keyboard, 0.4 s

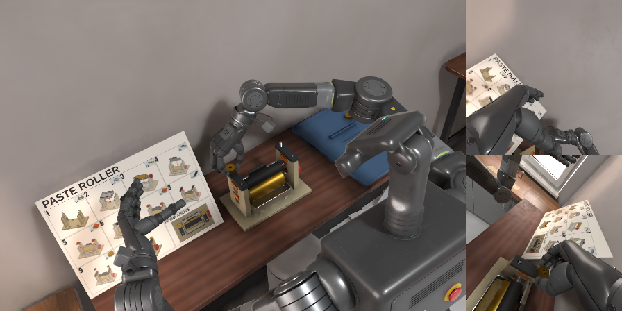R -103 835 819, 1 100 0, -87 1 -49, 22, tips 15 28 125, 21 65 126, 3 66 126, -12 59 122, -28 60 109. L -233 641 568, 52 -6 85, 86 3 -52, 96, tips 15 12 123, 21 -106 124, 4 -106 125, -13 -107 122, -28 -104 102. Base. Camera 1002, -8 69 72, 99 11 0

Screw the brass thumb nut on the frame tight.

R> a1 f1 s1 e39 x15 thumb 1 2 -1 index 0 -2 -1 middle 0 -1 -1
